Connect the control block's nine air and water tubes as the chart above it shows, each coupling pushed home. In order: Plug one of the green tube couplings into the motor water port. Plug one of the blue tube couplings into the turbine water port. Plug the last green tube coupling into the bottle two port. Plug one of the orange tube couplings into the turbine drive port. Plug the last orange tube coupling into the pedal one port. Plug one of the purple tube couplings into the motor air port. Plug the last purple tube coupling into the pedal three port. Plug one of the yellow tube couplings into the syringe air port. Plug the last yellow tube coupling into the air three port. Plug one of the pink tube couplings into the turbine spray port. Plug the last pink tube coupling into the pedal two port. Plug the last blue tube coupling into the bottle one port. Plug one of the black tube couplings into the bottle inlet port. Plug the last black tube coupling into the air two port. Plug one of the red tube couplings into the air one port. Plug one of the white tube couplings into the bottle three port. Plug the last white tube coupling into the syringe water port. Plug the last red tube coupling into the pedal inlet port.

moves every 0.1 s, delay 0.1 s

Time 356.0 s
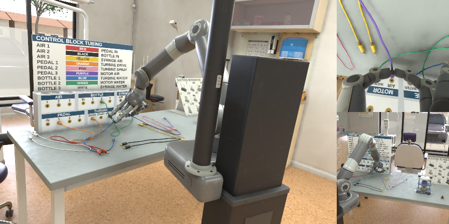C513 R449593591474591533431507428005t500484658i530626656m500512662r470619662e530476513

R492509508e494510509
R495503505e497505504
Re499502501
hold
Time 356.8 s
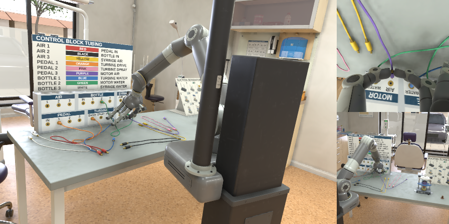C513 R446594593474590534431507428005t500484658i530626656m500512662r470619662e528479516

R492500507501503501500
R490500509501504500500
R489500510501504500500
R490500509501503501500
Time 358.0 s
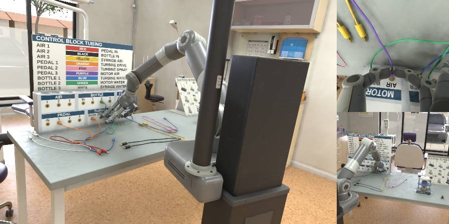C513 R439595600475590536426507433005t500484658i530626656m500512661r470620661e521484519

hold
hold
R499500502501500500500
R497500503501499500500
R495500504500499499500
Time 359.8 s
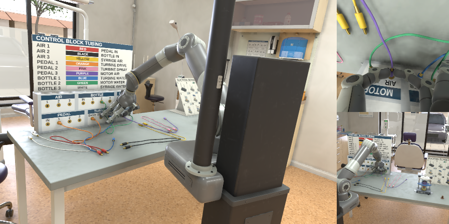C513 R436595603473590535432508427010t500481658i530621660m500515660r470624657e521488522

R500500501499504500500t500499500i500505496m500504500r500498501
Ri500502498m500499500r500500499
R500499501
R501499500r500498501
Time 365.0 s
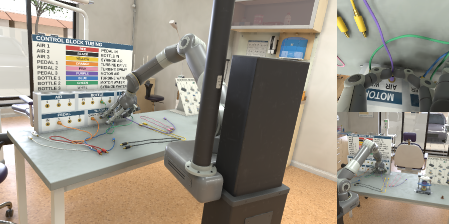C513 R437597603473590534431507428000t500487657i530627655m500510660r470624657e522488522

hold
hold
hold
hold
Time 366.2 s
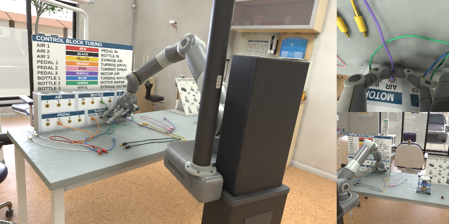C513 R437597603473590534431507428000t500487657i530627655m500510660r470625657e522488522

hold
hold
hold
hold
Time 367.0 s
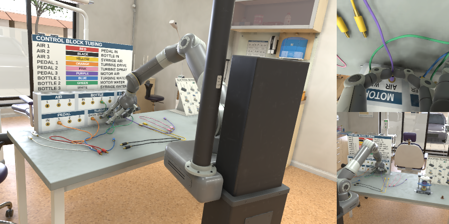C513 R437597603473590534431507428000t500487657i530627655m500510660r470625657e522488522

hold
hold
hold
hold
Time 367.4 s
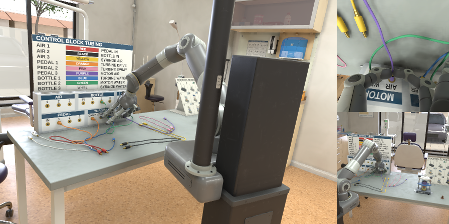C513 R437597603473590534431507428000t500487657i530627655m500510660r470625657e522488522

hold
Rt500512493i500498502m500479486r500499500
Rt500491501m500510500
Rt500490501m500512500r500501499
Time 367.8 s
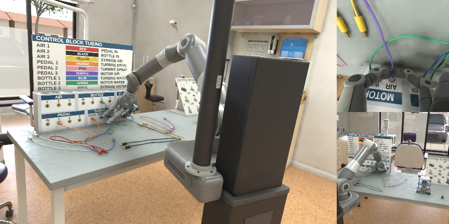C513 R437597602473590534431507428001t500486657i530626656m500510660r470622660e522488522

Rt500489501m500513500r500500499
Rt500494501m500507501r500500499
Rt500498500m500500501
Rr500505496
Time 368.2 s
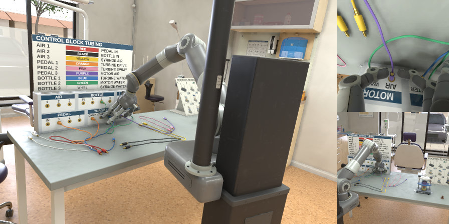C513 R437596603473590534432507427021t500478658i530625657m500522660r470620661e522488522

R502500500m500497500r500506494
R503497499t500500501r500506494
R506491494r500508491
R511486486t500501500r500509490
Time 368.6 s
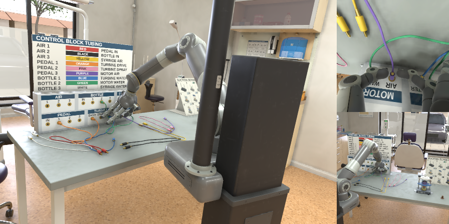C513 R438595602473590534431507428018t500478658i530625657m500519660r470621660e523486521

R519481478r500506494
R526477472r500504496
R532476477t500501500
R535478489498501500500r500503497
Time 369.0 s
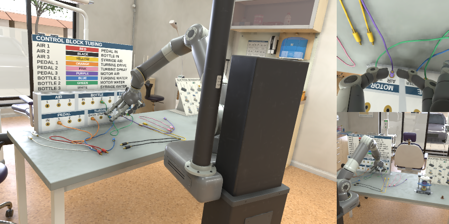C513 R448586592473590535431508428017t500478658i530625657m500519660r470623658e532473511

R538485507497503500500
R541493525497504501500r500503497
R543498536498505502500
R544501540498505502500
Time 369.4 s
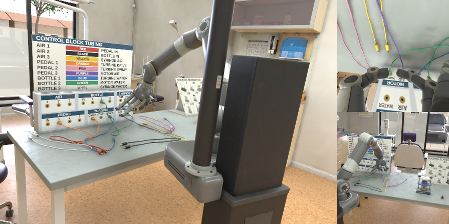C513 R465581598474590534428505431017t500479658i530625657m500519660r470623658e543472512

R544500541498505502500
R544500541498505502500
R543501540498505502500
R542503540499506502500
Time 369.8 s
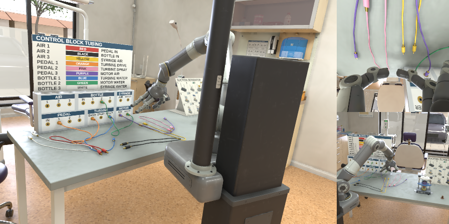C513 R484581617473591533423500437017t500479658i530625657m500519660r470623658e553479520

R538508542498508503500
R532515543497510504500
R525522540498511505500
R517525533499511505500
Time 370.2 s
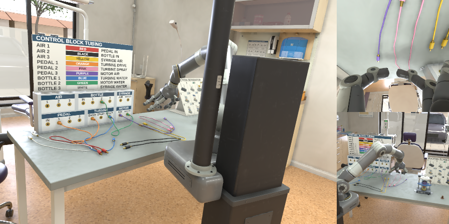C513 R500586636473591532415493447017t500479658i530625657m500519660r470623658e558492530

R511521522499508503500
R504515511500504501500
R501508504501502500500
hold
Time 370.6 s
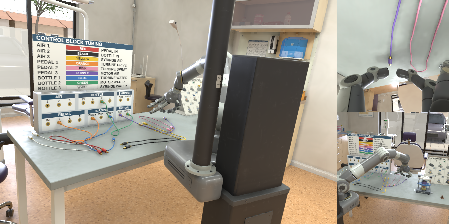C513 R504594644472590533411489457017t500479658i530625657m500519660r470623658e557500535

hold
hold
R499505500t500501500r500502498
R499511499
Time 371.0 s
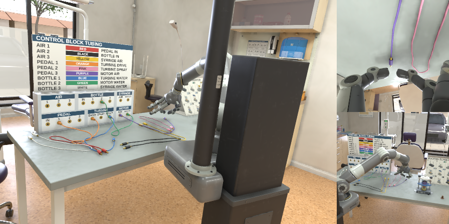C513 R504595644473590534411489457017t500479658i530625657m500519660r470623658e557500535

R500518499500501500500e504508504
R501521499r500504497e504509505
R501519499
R499513500r500502498
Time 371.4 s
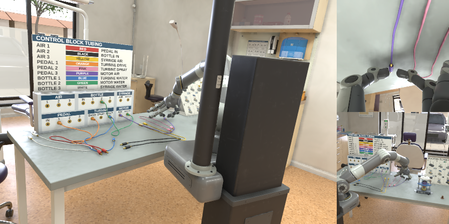C513 R504603644473590534410489457016t500480658i530625657m500519660r470624658e558503537

R500508500
R500505500
hold
R500503499t500499501
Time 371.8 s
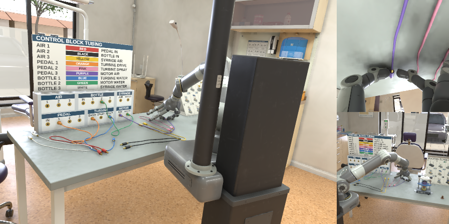C513 R504605644473590534410490457015t500481657i530625657m500519660r470625657e558504537

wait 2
Rt500503501m500495500
hold
Rt500504501m500495500
Rt500503501m500495500
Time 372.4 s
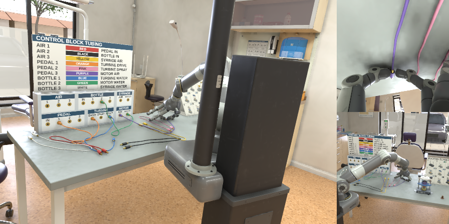C513 R504605644473590534410490457008t500484657i530625657m500514660r470625657e558504537

Rt500503501m500495500
Rt500500499m500496497
Rt500506495i500497503m500487491r500494505
Rt500512492i500493506m500478485r500493506
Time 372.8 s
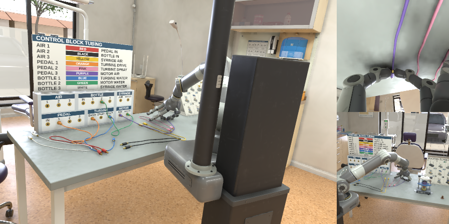C513 R504605644473590534410490457006t500484657i530624657m500513660r470624658e558504537

Rt500514491i500491508m500476484r500493506
Rt500515491i500492507m500475483r500492506
Rt500516491i500492507r500492506
Ri500490508r500492506
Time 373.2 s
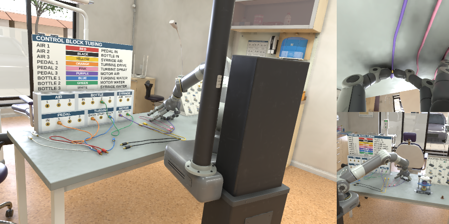C513 R503605644473590534410489457005t500484658i530619662m500512660r470613666e558504537

Ri500490508r500492505
Ri500505495m500475483r500512490
Ri500505495r500513490
Rr500514489
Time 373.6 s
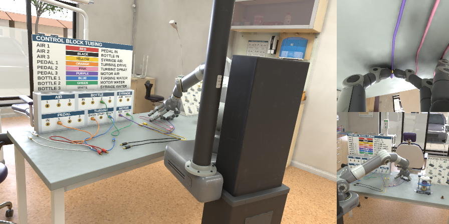C513 R503605644472590533410488457005t500484658i530618663m500513660r470618662e559504537

Ri500506495r500508493
hold
hold
Ri500505495
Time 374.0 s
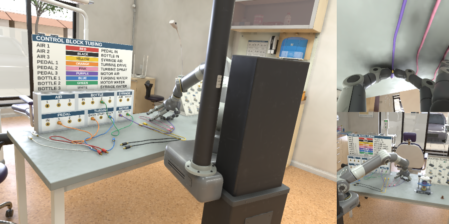C513 R503605644473590534410489457005t500484658i530623658m500513660r470626656e558504537

hold
hold
hold
R501501500
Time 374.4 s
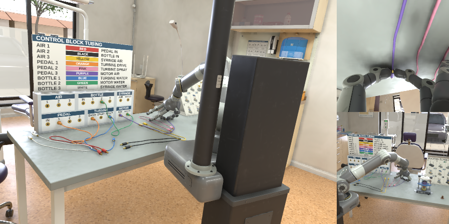C513 R503605644473590534410489457005t500484658i530623659m500513660r470626655e558504537

R501497500
R500488499
R498478496500499501500
R494471486500497501500
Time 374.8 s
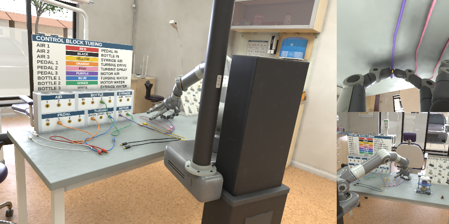C513 R503600643472590534410489457005t500484658i530623659m500512660r470626655e559501536

R491469475500496501500
R486471463499494501500
R482474456499492501500
R479477453499491501500
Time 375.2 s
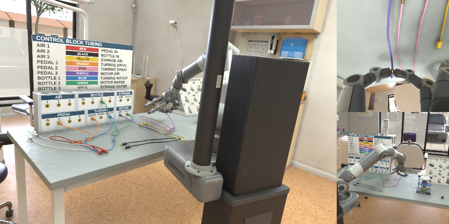C513 R498587628468589531415488449005t500484658i530623659m500512660r470626655e562487526

R476480452498492501500
R470486455498494501500
R463492457499495501500
R459497459499495501500
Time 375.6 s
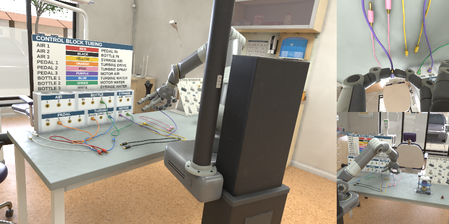C513 R485581607464589527420486441005t500484658i530623659m500512660r470626655e561476516

R457499460
R457500461499497501500
R457500460499496501500
R458500460499497500500
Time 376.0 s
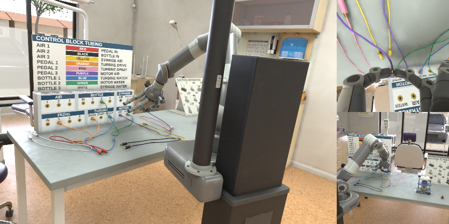C513 R464581587462589524424485437005t500484658i530623659m500512660r470626655e552471510

R457499461499497500500
R457499461499497501500
R458500460500497501500
R458500460500497500500
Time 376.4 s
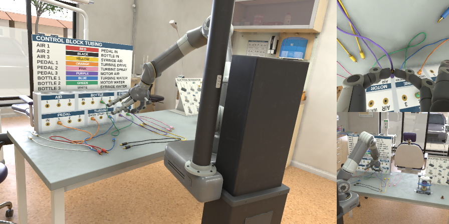C513 R447581571460589523426484434005t500484658i530623659m500512660r470626655e542467505

R457500460499497500500
R458500461499497501500
R458499461500497501500
R458499461500497500500
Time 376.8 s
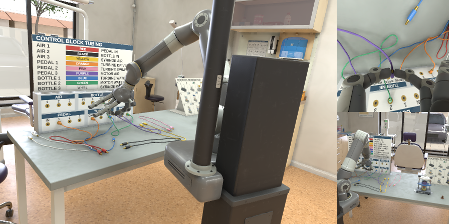C513 R426581551459589520430483431005t500484658i530623659m500512660r470626655e530466500

R457501463500497500500
R461509474500498501500
R464516486
R470523503500499501500
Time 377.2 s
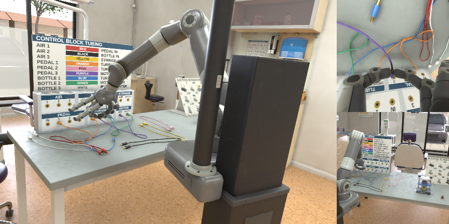C513 R411584541458589519431483429005t500484658i530623659m500512660r470626655e517469499

R475527515
R482522519
R487514515
R492506510
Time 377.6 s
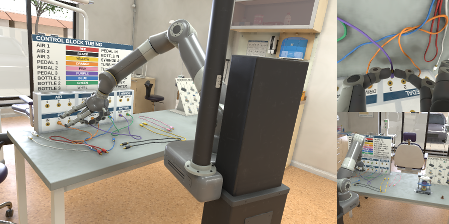C513 R401594547458589518432483429005t500484658i530623659m500512660r470626655e508478506

R496502506500500500500
R499500503
hold
hold
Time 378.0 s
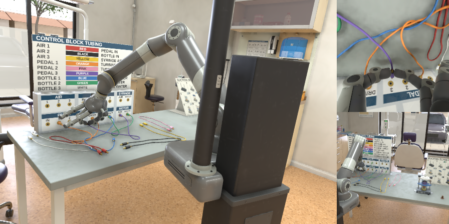C513 R400594548458589518432483429005t500484658i530623659m500512660r470626655e508480507

R498500503
R495500506500501500500
R492500508500503500500
R490499510500504500500
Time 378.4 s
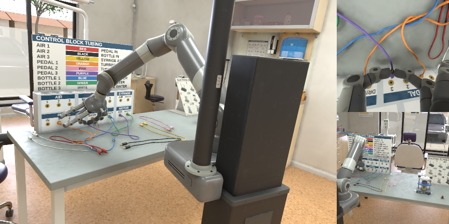C513 R398594551459589519431483430005t500484658i530623659m500512660r470626655e506482507

R489499512500503500500
R489500511500503500500
R492501509
R494501506
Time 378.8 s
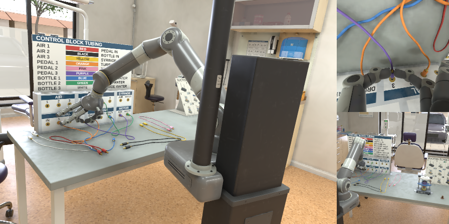C513 R394595555460589520428483433005t500484658i530623659m500512660r470626655e502485509

R495501505
R495501504
R495500504500499500500
R495499506
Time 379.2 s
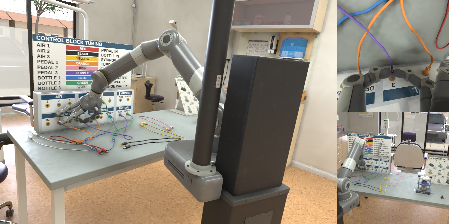C513 R392595557460589520428483433005t500484658i530623659m500512660r470626655e500488510

R494499507501499501500
R494499507501499501500i500505495
R492498509r500499502
R491499510500500500500r500497503
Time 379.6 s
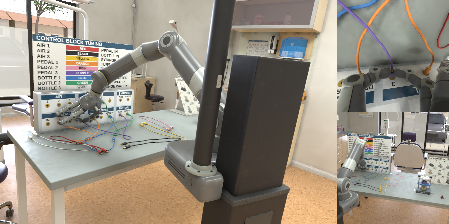C513 R391595558459589520430483431005t500484658i530623658m500512660r470627655e500489511

R491498511i500505495
R491499511
R491499510r500503497
hold
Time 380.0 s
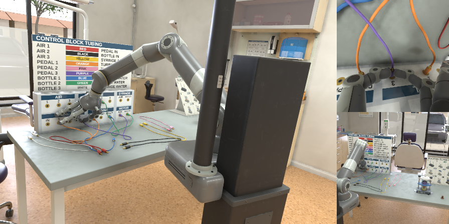C513 R390595559458589519433483428005t500484658i530625657m500512660r470625656e501490513

hold
hold
R494500506t500512493i500503497m500481488r500502498
R496500505t500504498i500501499m500493497r500501499
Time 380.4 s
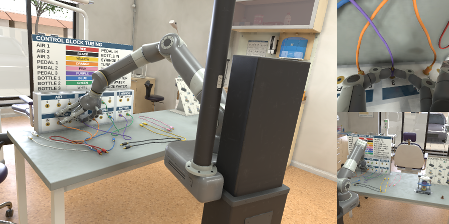C513 R390595559457588519433483427005t500484658i530625657m500512660r470626656e501490513

R496500504t500499500i500501500m500501500r500501500
Rt500497500m500502500
R496500504498505499500t500496500i500501499m500504500
Rt500496500i500499501
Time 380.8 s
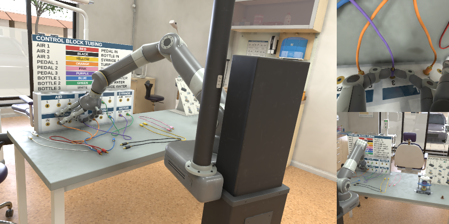C513 R390595560457588519434483427009t500482658i530625657m500514660r470627655e501490513

R498499502i500501500m500503500r500499501
R499499500499505499500i500499501m500502500
R501500497499504499500i500501500m500501500r500498502
R503501495499503500500
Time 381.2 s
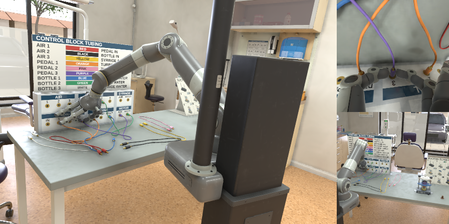C513 R390595559457588519433483428014t500480658i530624658m500517660r470626655e501490512

R504502494499501500500i500501499
R505502494i500501500
R503502497
Rt500501500
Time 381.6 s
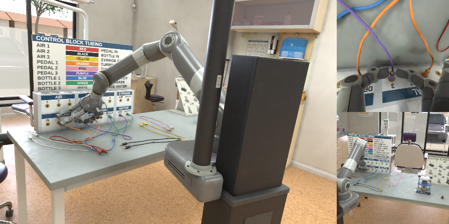C513 R392596557457588519433482428014t500480658i530625657m500517660r470625656e502488512

R500502500
hold
R500500500i500501499
hold
Rt500504500m500496500
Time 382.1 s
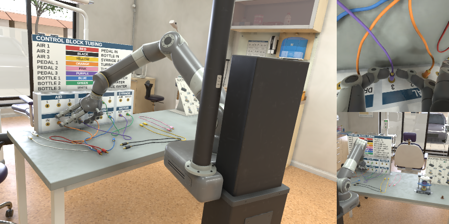C513 R392596557457589518432483428013t500481658i530623658m500517660r470625656e502488512

Rt500505500m500495500
Rm500495500
Rt500504500m500495500
Rt500504500m500495500
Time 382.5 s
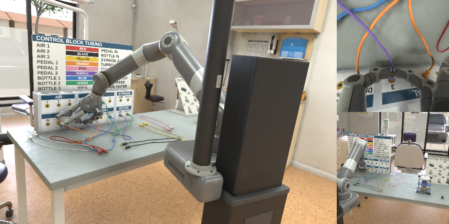C513 R392596557457589518432483428004t500485658i530623659m500512660r470625656e502488512

Rt500501499m500496498r500499501
Rt500508495i500498501m500485491r500496503
Rt500514490i500495504m500477484r500492507
Rt500516489i500492507m500475482r500492507
